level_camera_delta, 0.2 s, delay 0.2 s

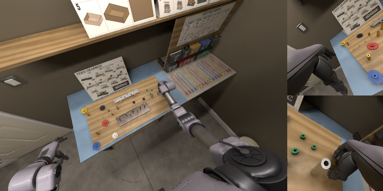R 173 839 527, 0 100 0, -25 0 97, 44, tips 15 16 124, 23 76 126, 5 75 125, -13 76 122, -34 75 109. L -476 665 -11, 0 100 0, 49 0 -87, 96, tips 15 12 123, 26 -105 124, 5 -106 125, -16 -106 122, -40 -102 103. Base. Head -29 62. Camera 871, 0 88 47, 100 0 0

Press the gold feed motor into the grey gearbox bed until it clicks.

R500502499500500500486t500506500i499490500m500492500r500492500l502492500 L500500500t500500500 E500499
